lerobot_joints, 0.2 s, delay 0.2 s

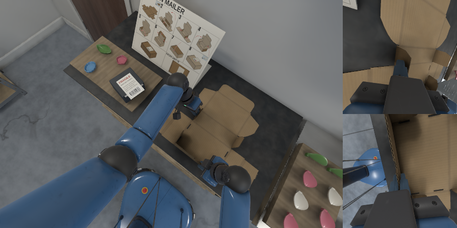R joints -28 3 89 13 -85 -63, 412 15 38, 1 25 -97, 100 1 1, 7. L joints 7 21 65 28 -81 -11, 586 177 55, 16 -45 -88, -4 -89 45, 0. Torso joints 845. Base. Camera 308 146 726, 28 16 -95, 61 -79 5
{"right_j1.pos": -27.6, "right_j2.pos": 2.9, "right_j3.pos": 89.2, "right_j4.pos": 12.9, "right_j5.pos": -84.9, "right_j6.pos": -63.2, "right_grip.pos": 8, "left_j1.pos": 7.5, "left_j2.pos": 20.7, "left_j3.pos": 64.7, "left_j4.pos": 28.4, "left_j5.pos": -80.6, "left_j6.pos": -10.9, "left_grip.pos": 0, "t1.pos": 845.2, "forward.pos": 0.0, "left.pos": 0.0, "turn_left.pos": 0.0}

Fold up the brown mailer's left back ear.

{"right_j1.pos": -28.0, "right_j2.pos": 3.4, "right_j3.pos": 87.9, "right_j4.pos": 12.3, "right_j5.pos": -84.9, "right_j6.pos": -62.8, "right_grip.pos": 1, "left_j1.pos": -3.5, "left_j2.pos": 21.1, "left_j3.pos": 63.7, "left_j4.pos": 14.4, "left_j5.pos": -74.7, "left_j6.pos": 0.9, "left_grip.pos": 0, "t1.pos": 844.6, "forward.pos": 0.1, "left.pos": 0.0, "turn_left.pos": 0.0}
